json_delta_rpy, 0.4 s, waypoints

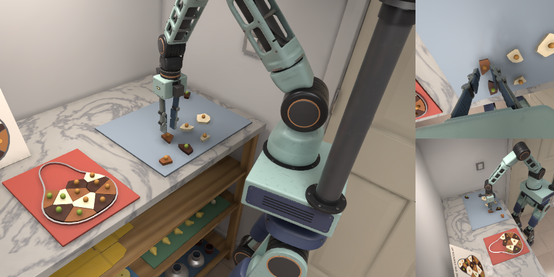R 458 -112 68, 0 1 -100, -34 -94 -1, 31. Base. Camera -31 780 719, 29 -77 -56, -90 -42 10

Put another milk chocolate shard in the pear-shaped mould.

{"arm": {"position": {"x": 1.0, "y": -0.4, "z": -24.3}, "rotation": {"roll": -0.2, "pitch": -0.2, "yaw": -0.1}}}
